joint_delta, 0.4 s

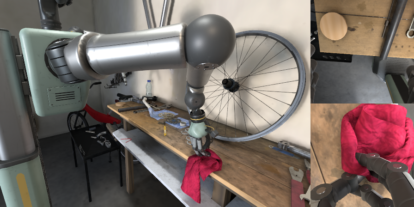R joints 107 62 -124 114 -68 -14 -33, 495 -383 28, 19 -14 -97, -97 13 -21, 0, tips 0 -3 142, 23 -4 143, 0 14 149, -23 -16 138. L joints 140 53 -144 92 -78 27 -152, 520 451 214, 0 0 -100, 0 -100 0, 126, tips 0 76 145, 23 -74 147, 0 -74 147, -23 -74 147. Torso joints 729. Camera -23 -734 404, 57 77 -27, 80 -59 1

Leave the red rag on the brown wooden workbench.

R490477506494506496519500t500523484i500492496m500471488r500500500 L499498500497500501499500
